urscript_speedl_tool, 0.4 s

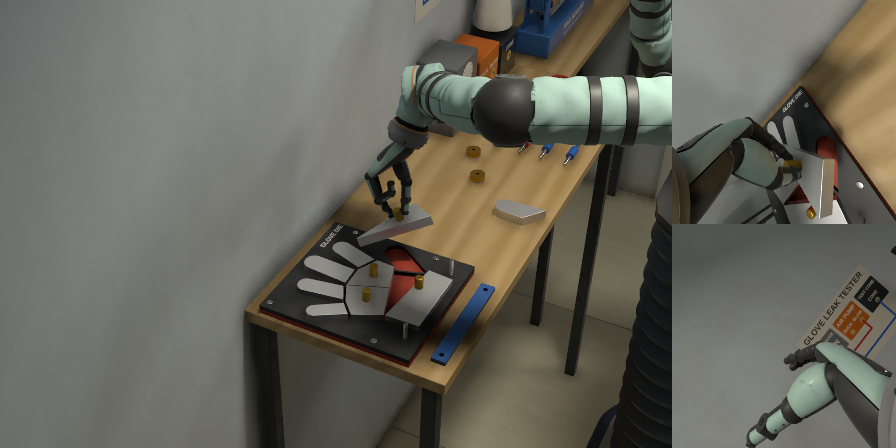R 293 614 1604, -90 -17 -41, -42 5 91, 81, tips 13 -10 103, 18 89 104, 3 89 105. L 79 987 1342, 26 88 -40, 94 -33 -11, 2, tips 13 -28 105, 13 -50 106, 6 -36 56. Base. Camera 1096, -1 60 80, 100 2 0

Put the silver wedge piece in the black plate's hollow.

speedl(in_tool([0.000, 0.001, 0.000, 0.00, 0.00, 0.00]), a=5) # right
rq_move(0) # right
set_thumb([0.000, 0.000, 0.000]) # right
set_index([0.000, 0.000, 0.000]) # right
set_middle([0.000, 0.000, 0.000]) # right
speedl(in_tool([-0.080, 0.017, 0.050, -0.15, 0.16, -1.30]), a=5) # left
rq_move(255) # left
set_thumb([0.000, 0.000, 0.000]) # left
set_index([0.000, 0.000, 0.000]) # left
set_middle([0.000, 0.000, 0.000]) # left
set_base([0.000, 0.000, 0.000])
